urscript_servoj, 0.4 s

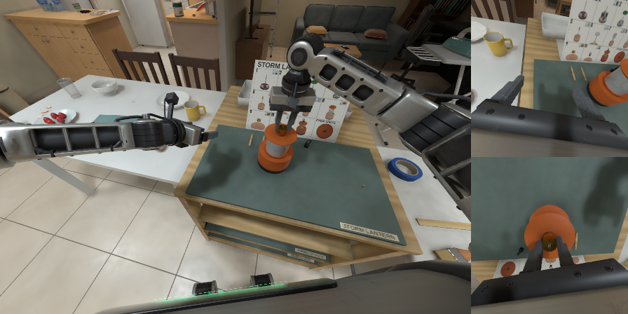R joints 70 38 -63 90 74 -105 58, 491 -201 996, 0 -1 -100, 19 98 0, 27. L joints 82 42 -105 109 23 -38 -108, 537 63 969, 69 -45 -57, -54 -84 0, 97. Torso joints 459. Base. Head -6 51. Camera 115 -8 1327, 63 -7 -78, -11 -99 0
servoj([1.2229, 0.6623, -1.0928, 1.5791, 1.2865, -1.8242, 1.0081]) # right
rq_move(193) # right
servoj([1.4380, 0.7317, -1.8369, 1.9099, 0.3942, -0.6559, -1.8850]) # left
rq_move(30) # left
set_torso([0.459])
set_base([0.000, 0.000, 0.0000])
set_head([-0.1067, 0.8899])

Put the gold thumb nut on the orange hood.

servoj([1.2189, 0.6622, -1.0902, 1.5778, 1.2858, -1.8232, 1.8985]) # right
rq_move(254) # right
